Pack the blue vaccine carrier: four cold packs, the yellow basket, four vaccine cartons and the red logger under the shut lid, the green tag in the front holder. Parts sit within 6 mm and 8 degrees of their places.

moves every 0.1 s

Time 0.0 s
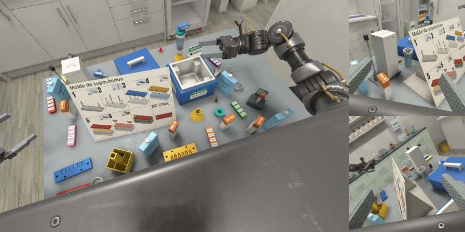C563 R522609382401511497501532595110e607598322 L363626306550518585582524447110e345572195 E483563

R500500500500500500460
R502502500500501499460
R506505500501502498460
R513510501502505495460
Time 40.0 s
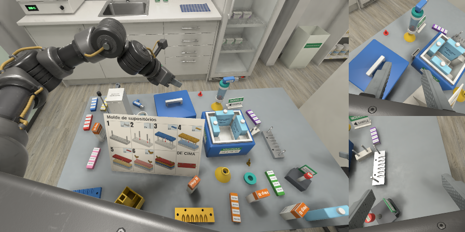C552 R667638317488573567598500518110e656556218 L494603376555572542561500421050e400566338 E513552

L441501497498489501500
L440502497499490501500
L440502496499491501500
L440501496499491500500
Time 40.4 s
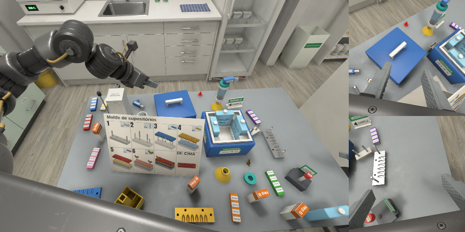C552 R667638317488573567598500518110e656556217 L470603374547573549572500430050e381565328 E513552

L441500497499492500500
L441501496499492501500
L441500497500493501500
L445501496500494500500
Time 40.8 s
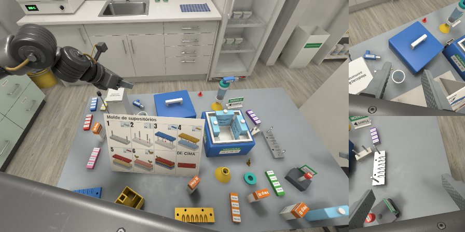C552 R667638317488573567598500518110e656556218 L445604373541574553579500438050e364562313 E513552

L450500497500494500500
L460500497499495500500
L473501498
L486500500500498500500
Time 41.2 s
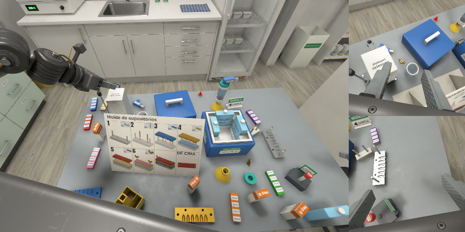C552 R667638317488573567598500518110e656556218 L431604372539574555582499443050e354559301 E513552

hold
L499500500
hold
hold
L500500500
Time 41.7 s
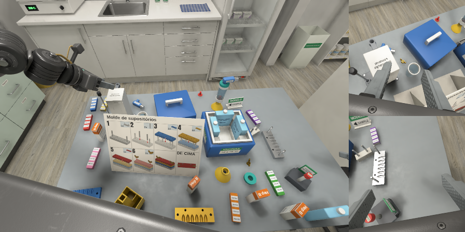C552 R667638317488573567598500518110e656556218 L430604372538574556583500444050e353559299 E513552

hold
B499500498
B496500490
B491500479
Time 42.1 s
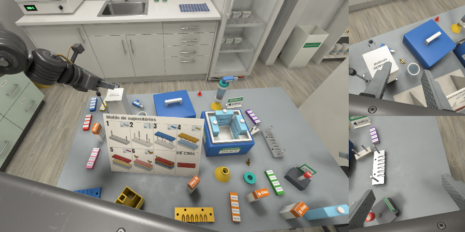C552 R667638317488573567598500518110e656556217 L430604372538574555583500444050e353559299 E513552

R501499497 L501499499 B486500467
B481501458
R501499496 B478501450
L501499498 B474501443
